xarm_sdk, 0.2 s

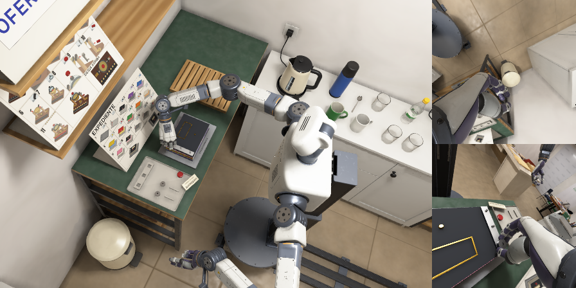R 605 -153 88, 0 4 -100, -43 90 4, 15, tips 15 32 124, 23 61 125, 6 62 125, -10 40 64, -21 39 57. L 463 403 159, 95 -3 -31, 31 1 95, 10, tips 15 -34 124, 24 -59 125, 7 -60 125, -10 -40 66, -21 -39 59. Camera 397 645 1703, -1 -46 -89, -98 -17 10
right.set_servo_cartesian([604.8, -152.8, 87.9, 178.0, 1.2, -154.3])
right.set_gripper_position(135)
right.move_thumb(15.3, 31.5, 123.9)
right.move_index(23.5, 61.4, 124.5)
right.move_middle(5.6, 62.1, 124.9)
right.move_ring(-9.6, 40.3, 63.7)
right.move_little(-20.7, 38.8, 57.2)
left.set_servo_cartesian([462.9, 402.7, 159.5, 107.9, 1.1, 88.7])
left.set_gripper_position(88)
left.move_thumb(15.2, -34.4, 124.4)
left.move_index(23.5, -59.1, 125.1)
left.move_middle(6.6, -59.6, 125.1)
left.move_ring(-10.0, -40.3, 65.6)
left.move_little(-21.2, -38.9, 59.3)

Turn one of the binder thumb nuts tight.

right.set_servo_cartesian([603.9, -152.4, 87.4, 178.0, 1.2, -154.5])
right.set_gripper_position(0)
right.move_thumb(18.1, 59.9, 112.3)
right.move_index(21.5, 50.1, 120.5)
right.move_middle(5.2, 46.4, 118.1)
right.move_ring(-9.6, 40.3, 60.6)
right.move_little(-20.0, 39.3, 55.1)
left.set_servo_cartesian([462.7, 402.8, 159.6, 107.9, 1.1, 88.7])
left.set_gripper_position(87)
left.move_index(23.5, -58.9, 125.1)
left.move_middle(6.5, -60.4, 125.2)
left.move_ring(-10.1, -40.2, 65.4)
left.move_little(-20.9, -38.9, 59.4)
